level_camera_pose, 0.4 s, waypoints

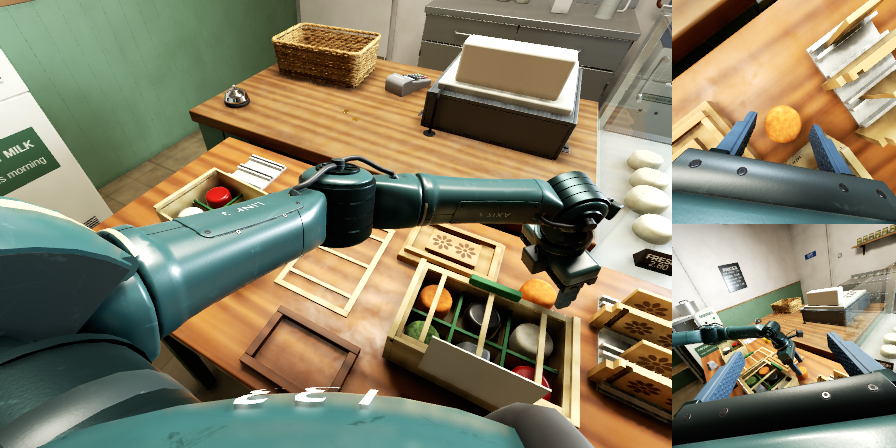R 472 190 51, -36 7 93, 93 5 36, 110. L 366 474 319, 32 94 6, 18 0 -98, 70. Base. Head 30 46. Camera 1399, 0 72 70, 100 0 0
R618548263464507593593505536110 L591618330532594506518500402070 B500500500 E500500

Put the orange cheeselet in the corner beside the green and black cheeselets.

L591626330532594506518500402066
